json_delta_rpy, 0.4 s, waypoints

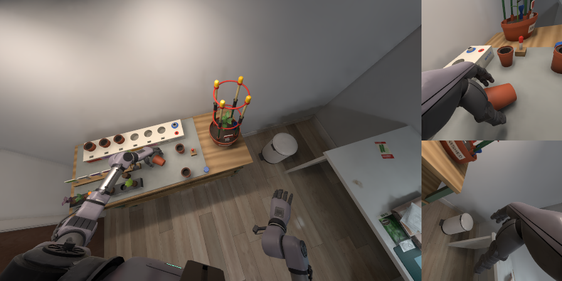R 281 -313 171, 24 -51 -83, 97 11 21, 96, tips 15 -12 123, 26 105 124, 5 106 125, -16 106 122, -40 102 103. L 375 406 53, -7 -32 -94, -97 26 -2, 76, tips 15 -1 125, 25 -92 126, 5 -93 126, -11 -40 66, -27 -38 59. Base. Camera 217 14 924, 39 9 -92, 23 -97 0

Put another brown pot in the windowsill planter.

{"right": {"position": {"x": 0.1, "y": -0.5, "z": 0.2}}, "left": {"position": {"x": 1.2, "y": 5.0, "z": -8.0}, "rotation": {"roll": -18.6, "pitch": 4.7, "yaw": -0.5}, "grip": 0.80, "thumb": {"thumb_x": 0.1, "thumb_y": 0.0, "thumb_z": 0.0}, "index": {"index_x": 0.0, "index_y": -0.2, "index_z": 0.0}, "middle": {"middle_x": 0.0, "middle_y": -0.2, "middle_z": 0.0}, "ring": {"ring_x": -0.1, "ring_y": 0.0, "ring_z": 0.1}, "little": {"little_x": -0.1, "little_y": 0.0, "little_z": 0.1}}, "base": {"forward": 0.0, "left": 0.2, "turn_left": 0.0}}
